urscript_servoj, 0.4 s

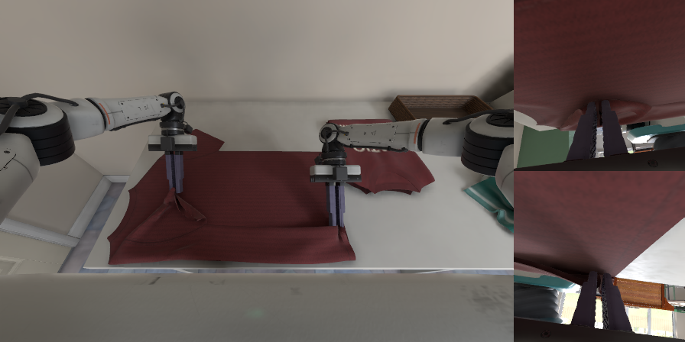R joints 81 29 -120 70 -49 104 -145, 299 -225 830, -87 0 -50, 0 -100 0, 9. L joints 83 23 -115 48 -57 110 -158, 407 255 839, -74 0 -67, 0 -100 0, 9. Torso joints 355. Base. Head 0 55. Camera 142 0 1314, 57 0 -82, 0 -100 0
servoj([1.4180, 0.5084, -2.0861, 1.2290, -0.8538, 1.8230, -2.5304]) # right
rq_move(238) # right
servoj([1.4443, 0.3988, -2.0104, 0.8336, -1.0011, 1.9135, -2.7564]) # left
rq_move(237) # left
set_torso([0.355])
set_base([0.000, 0.000, 0.0000])
set_head([0.0008, 0.9585])

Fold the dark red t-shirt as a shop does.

servoj([1.4342, 0.5073, -2.0752, 1.2201, -0.8738, 1.8106, -2.5342]) # right
rq_move(228) # right
servoj([1.4690, 0.4232, -2.0017, 0.8839, -1.0325, 1.8406, -2.7391]) # left
rq_move(236) # left
